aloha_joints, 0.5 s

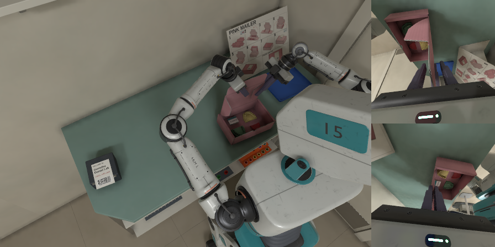R joints 96 55 -85 87 -58 81 -60, 503 -190 994, 0 57 -82, -100 -5 -4, 6. L joints 109 15 -91 76 -58 68 -27, 502 -93 1063, 3 -56 -83, 100 5 0, 46. Torso joints 302. Base. Camera -43 424 1902, 48 -21 -85, -40 -92 0
[1.909, 0.257, -1.584, 1.318, -1.015, 1.189, -0.467, 0.36, 1.682, 0.957, -1.480, 1.524, -1.005, 1.409, -1.046, 0.05, 0.302, 0.000, 0.000, 0.000]

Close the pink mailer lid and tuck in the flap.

[2.050, -0.082, -1.548, 0.992, -0.974, 1.372, -0.387, 0.36, 1.683, 0.957, -1.480, 1.528, -1.008, 1.406, -1.040, 0.00, 0.302, 0.000, 0.000, 0.000]
